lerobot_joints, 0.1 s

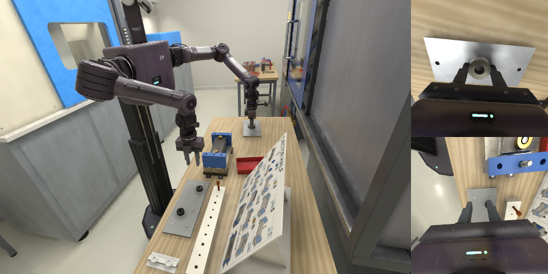R joints 100 45 -124 117 -63 -6 55, 390 -186 119, 0 0 -100, 97 24 0, 34. L joints 87 56 -124 79 -53 5 -46, 480 403 31, 0 0 -100, 31 -95 0, 50. Torso joints 857. Base. Camera 806 -739 624, -45 75 -49, 88 47 -10
{"right_j1.pos": 99.8, "right_j2.pos": 44.6, "right_j3.pos": -123.7, "right_j4.pos": 117.3, "right_j5.pos": -63.0, "right_j6.pos": -5.9, "right_j7.pos": 55.2, "right_grip.pos": 30, "left_j1.pos": 86.8, "left_j2.pos": 55.8, "left_j3.pos": -124.5, "left_j4.pos": 79.2, "left_j5.pos": -52.8, "left_j6.pos": 4.7, "left_j7.pos": -46.5, "left_grip.pos": 45, "t1.pos": 857.3, "forward.pos": 0.0, "left.pos": 0.0, "turn_left.pos": 0.0}

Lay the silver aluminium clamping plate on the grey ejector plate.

{"right_j1.pos": 99.8, "right_j2.pos": 44.9, "right_j3.pos": -123.8, "right_j4.pos": 117.6, "right_j5.pos": -62.9, "right_j6.pos": -6.1, "right_j7.pos": 55.1, "right_grip.pos": 30, "left_j1.pos": 90.1, "left_j2.pos": 57.8, "left_j3.pos": -123.4, "left_j4.pos": 83.8, "left_j5.pos": -56.5, "left_j6.pos": 3.3, "left_j7.pos": -45.0, "left_grip.pos": 36, "t1.pos": 857.9, "forward.pos": 0.0, "left.pos": -0.1, "turn_left.pos": 0.0}
